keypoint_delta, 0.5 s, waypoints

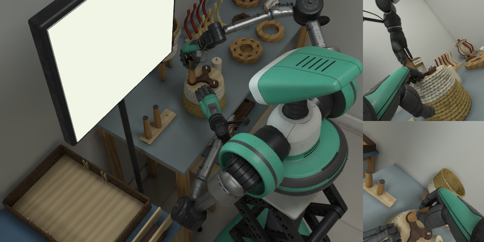R -17 1265 1274, 0 100 -1, -86 1 52, 9, tips 22 38 123, 21 58 124, 3 65 125, -13 57 122, -28 60 109. L 53 1392 1205, -17 65 74, 24 75 -61, 79, tips 15 0 124, 21 -94 126, 4 -94 125, -13 -94 121, -28 -95 107. Base. Camera 1506, -3 78 62, 100 4 0

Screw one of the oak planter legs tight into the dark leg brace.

R501500503493501504508501496t495510497i499494499m501492499r500499500l500498500 L500504501498490506504515489t500500501i500502500m501515499r500500500 B500500500
